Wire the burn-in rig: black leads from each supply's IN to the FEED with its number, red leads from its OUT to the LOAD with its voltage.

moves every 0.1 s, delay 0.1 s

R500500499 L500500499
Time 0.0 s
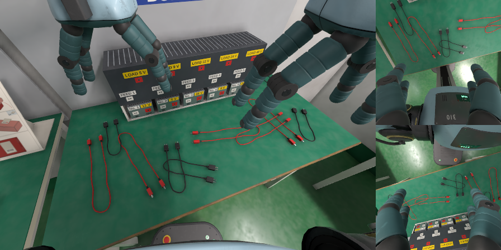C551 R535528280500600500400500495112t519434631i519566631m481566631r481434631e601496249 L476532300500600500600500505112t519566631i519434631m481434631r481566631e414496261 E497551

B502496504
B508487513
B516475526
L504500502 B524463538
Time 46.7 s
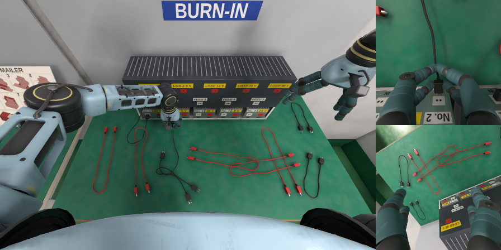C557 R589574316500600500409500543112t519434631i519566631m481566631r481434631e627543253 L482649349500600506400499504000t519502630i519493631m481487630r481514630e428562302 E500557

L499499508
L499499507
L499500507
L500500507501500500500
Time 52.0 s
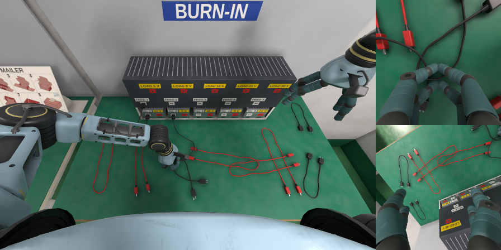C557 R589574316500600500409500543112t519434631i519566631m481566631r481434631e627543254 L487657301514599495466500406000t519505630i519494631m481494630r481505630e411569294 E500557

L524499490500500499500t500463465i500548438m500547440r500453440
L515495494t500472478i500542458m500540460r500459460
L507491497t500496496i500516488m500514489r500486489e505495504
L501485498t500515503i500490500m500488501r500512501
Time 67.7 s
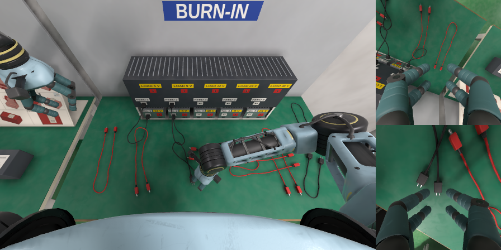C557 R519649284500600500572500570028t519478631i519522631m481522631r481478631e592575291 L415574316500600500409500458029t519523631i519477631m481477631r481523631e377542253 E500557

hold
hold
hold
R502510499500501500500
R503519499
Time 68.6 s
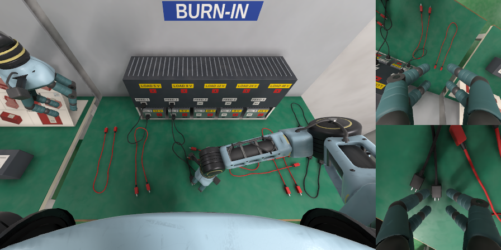C557 R520657284501600500572500569028t519478631i519522631m481522631r481478631e592578290 L415574316500600500409500458029t519523631i519477631m481477631r481523631e377541253 E500557

R490502510
R489500511
R489500512i500501500e488498507 L501499499
R489500512
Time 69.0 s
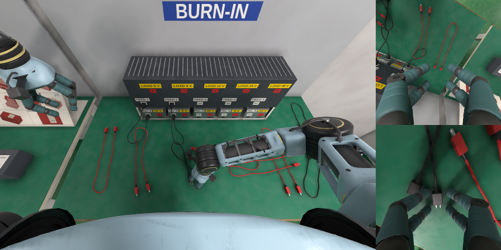C557 R516658287500600500572500569028t519478631i519522631m481522631r481478631e589579291 L415574316500600501409500458029t519523631i519477631m481477631r481523631e377541253 E500557

R489500512
R489500511
R492500508
hold
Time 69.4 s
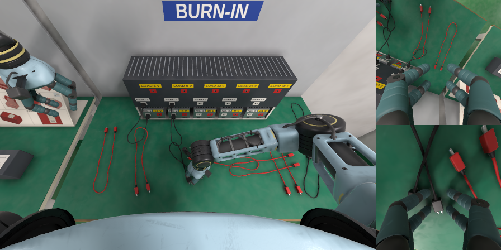C557 R513658291500600500572500569028t518478631i519522631m481522631r481478631e585578293 L415574316500600500409500458029t519523631i519477631m481477631r481523631e377541253 E500557

hold
Rt500499501
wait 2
R499501500500496500500
R498501501500492500500
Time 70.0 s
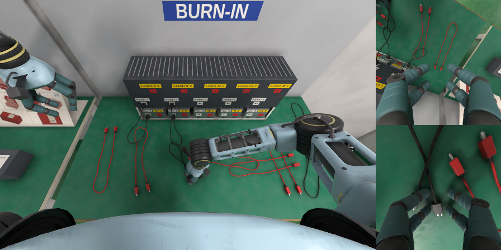C557 R512658292500600500572500569029t518478631i519522631m481522631r481478631e584578293 L415574316500600500409500458029t519523631i519477631m481477631r481523631e377541253 E500557

R496501502500489500500
R495501502500488500500t501498500
R495501502500487500500
R495501501500488500500t501497500
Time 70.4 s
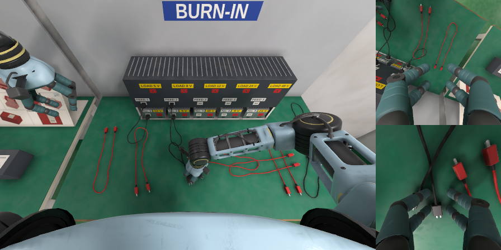C557 R511658292500600500565500576028t518479631i519522631m481522631r481478631e583578294 L415574316500600500409500458029t519523631i519477631m481477631r481523631e377541253 E500557

R497501500500491500500m500501500
R498502500
hold
R500502499t499498501
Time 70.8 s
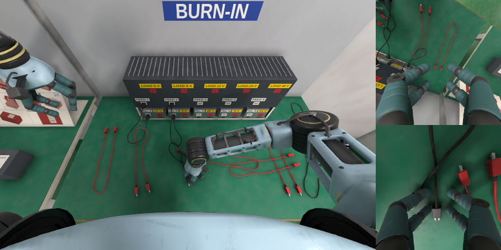C557 R510658293500600500556500583029t519478631i519523631m481522631r481478631e582578295 L415574316500600500409500458029t519523631i519477631m481477631r481523631e377541253 E500557

Rr500499500
Rt499503500i500496500m500496500r500504500
Rt500504500
Rt500505500r500504500
Ri500496500m500495500r500504500
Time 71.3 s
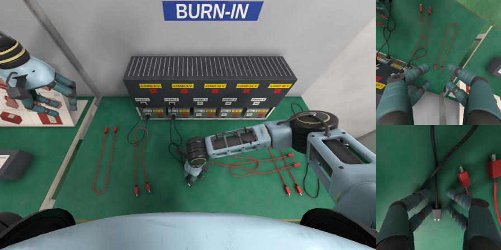C557 R509658293500600500556500583027t518478631i519521631m481522631r481480631e582578295 L415574316500600500409500458029t519523631i519477631m481477631r481523631e377541253 E500557

Rt500505500i500496500r500504500
Rt500505500i500496500m500495500r500504500
Rt500506500i500496500m500495500r500504500
Rt500506499i500496500m500495500r500505500
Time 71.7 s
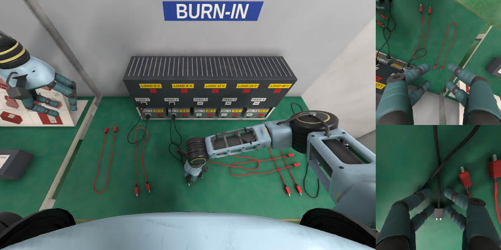C557 R509658293500600499556501583020t518481632i519517631m481519631r481484631e582578295 L415574316500600501409500458029t519523631i519477631m481477631r481523631e377541253 E500557

Rt500507499i500496500m500499499r500499500
Rt500507499i500496500
Rt500505500i500496500
Rt500505500i500496500
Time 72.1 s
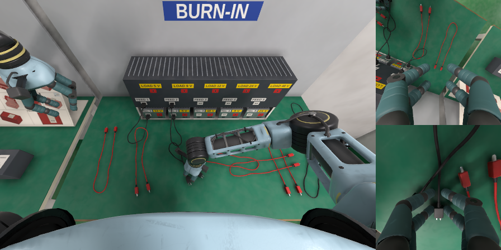C557 R509658293500600499556500583009t518487631i519512631m481517631r481484631e582578295 L415574316500600500409500458029t519523631i519477631m481477631r481523631e377541253 E500557

Rt500505500i500496500
Rt500506500i500496500m500501500
Rt500506499i500496500
Rt500507499i500495500
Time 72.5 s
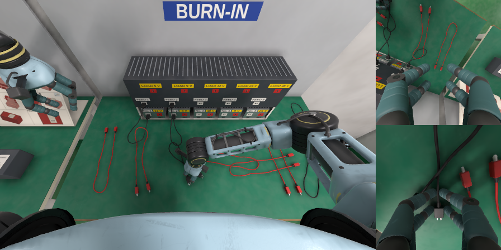C557 R509658293499600499556501583003t518490632i519509631m481518631r481484631e582578295 L415574316500600501409500458029t519523631i519477631m481477631r481523631e377541254 E500557

Rt500508499i500494500
Ri500494499
Rt500512494i500486493m500488496r500513495
Rt500529481i500461471m500462478r500538477
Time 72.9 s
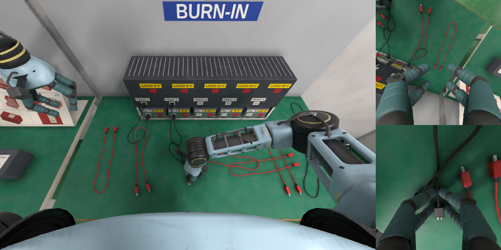C557 R509657293499600499555501583001t518491633i519508633m481519631r481484631e582577295 L415574316500600501409500458029t519523631i519477631m481477631r481523631e377541254 E500557

Rt500541465i500450443m500449454r500550453
Rt500544459i500450433m500448444r500551443
R502502500501500499500t500542461i500452435m500449445
R502499500i500452436
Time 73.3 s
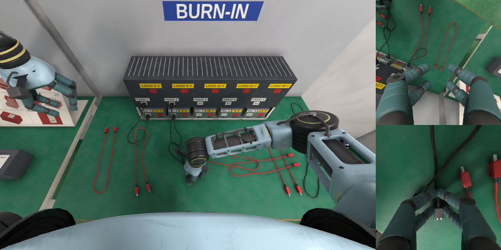C557 R509658293500600499556501583000t519493631i519504631m481514630r481487630e582578295 L415574316500600500409500458029t519523631i519477631m481477631r481523631e377541254 E500557

R502496500t500541462i500452437m500450446
R502489500
R501482499e502489504
R501476499
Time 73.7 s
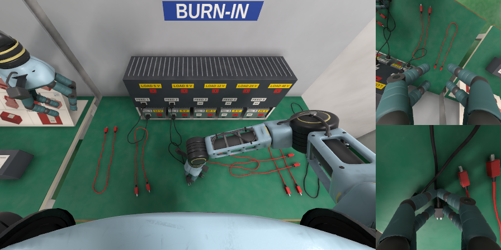C557 R510657293500600500556500583000t519493631i519504630m481514630r481487630e582577295 L415574316500600500409500458029t519523631i519477631m481477631r481523631e377541253 E500557

R500475499
R500481499
hold
hold
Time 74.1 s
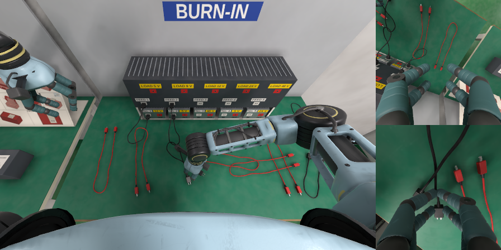C557 R509649293500600500556500583000t519493630i519504630m481514630r481487630e583573296 L415574316500600500409500458029t519523631i519477631m481477631r481523631e377542253 E500557

hold
hold
R506494506500492500500
R512487514499483499500t499541463
R518480522499472499500
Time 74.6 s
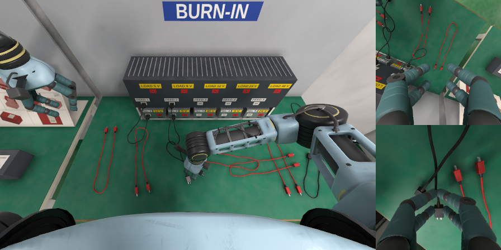C557 R510648293500600500554500584000t519494630i519504630m481514630r481487630e583573296 L415574316500600500409500458029t519523631i519477631m481477631r481523631e377541253 E500557

R521477526499463499500
R522477528499457499500
R521478529499454498500e512473502
R518482530500454498500e508476502
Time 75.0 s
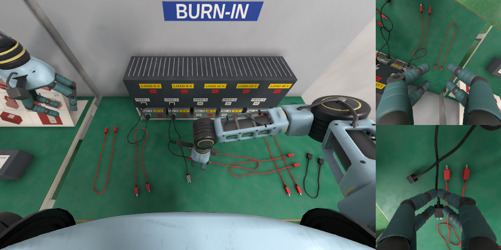C557 R516642301501600499520500598000t519494630i519504630m481514630r481487630e588566296 L415574316500600500409500458029t519523631i519477631m481477631r481523631e377541253 E500557

R515486531500454498500e505480502
R511491532500454498500e499485503
R508496533500455498500
R503502533501455498500
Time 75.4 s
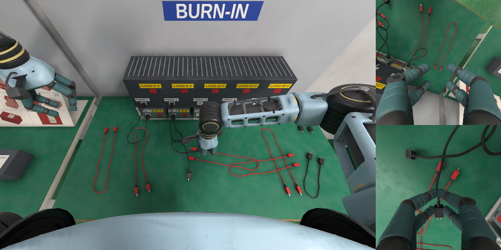C557 R521636312504600500469501595000t519494630i519504630m481514630r481487630e590558297 L415574316500600500409500458029t519523631i519477631m481477631r481523631e377541253 E500557

R499508533501455498500
R496513532502454498500
R493517532502453499500
R492519535502453499500e478505507
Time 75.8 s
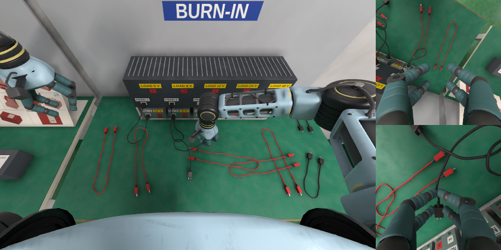C557 R521638323505600503426502568000t519494630i519504630m481514630r481487630e587558299 L415574316500600500409500458029t519523631i519477631m481477631r481523631e377541253 E500557

R492520538502454499500
R494519541502459499500
R495518542501467500500
R497514539501479500500
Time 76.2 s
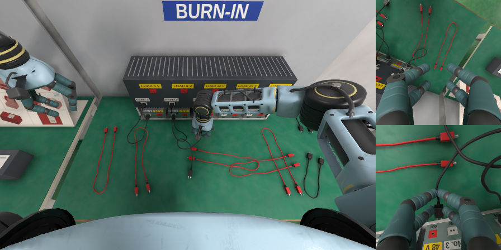C557 R518645335504600506403502523000t519494630i519504630m481514630r481487630e580560301 L415574316500600501409500458029t519523631i519477631m481477631r481523631e377541253 E500557

R498510532
R499506520
R501503510
hold
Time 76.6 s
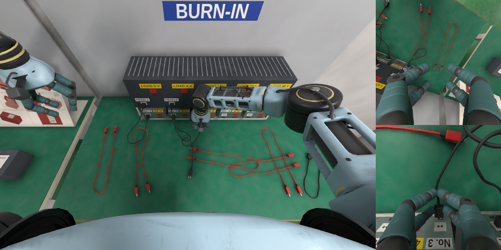C557 R517649347503600507400502505000t519494630i519504630m481514630r481487630e573563301 L415574315500600500409500458029t519523631i519477631m481477631r481523631e377541253 E500557

hold
R501499499
hold
R500499500
R500498502501500501500
R500498505
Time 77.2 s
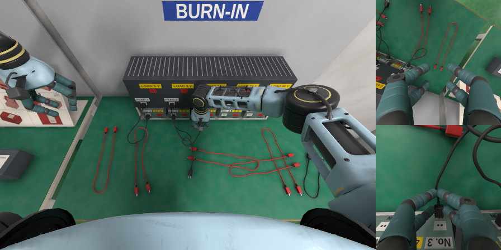C557 R517649348503600508400502505000t519494630i519504630m481514630r481487630e573564302 L415574315500600500409500458029t519523631i519477631m481477631r481523631e377541253 E500557

R501498507
R501499508
R501499508
R500499507
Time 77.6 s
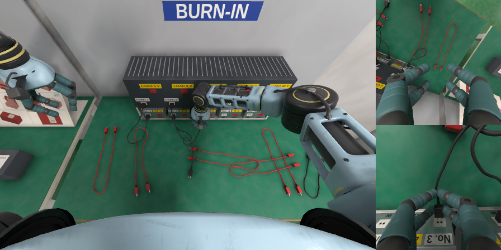C557 R517649350502600508400502505000t519494630i519504630m481514630r481487630e572564302 L415574315500600500409500458029t519523631i519477631m481477631r481523631e377541253 E500557

R501499507
R501499507
R501499507501500500500
R501499509502500500500
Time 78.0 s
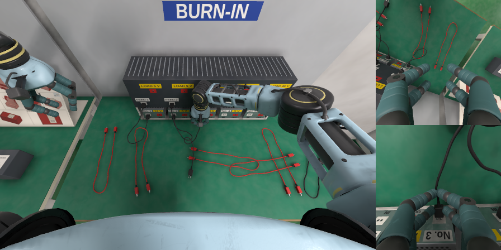C557 R517649353502600508400501505000t519494630i519504630m481514630r481487630e570564302 L415574315500600500409500458029t519523631i519477631m481477631r481523631e377541253 E500557

R501499511503500500500
R501499513504500500500
R501499515505500500500
R501500513
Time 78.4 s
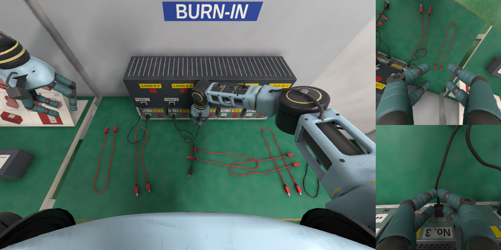C557 R517649356502599510400502505000t519494630i519504630m481514630r481487630e568565303 L415574316500600501409500458029t519523631i519477631m481477631r481523631e377542254 E500557

hold
R501499510
R501499507e500495501
R501499505
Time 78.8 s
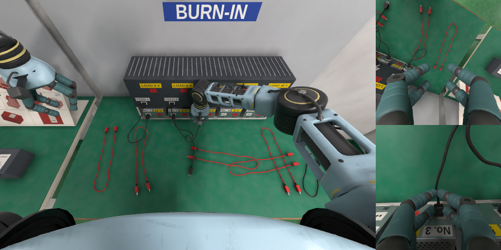C556 R517649357502599512400502505000t519494630i519504630m481514630r481487630e568565304 L415574316500600501409501458029t519523631i519477631m481477631r481523631e377542255 E500557

hold
hold
hold
hold
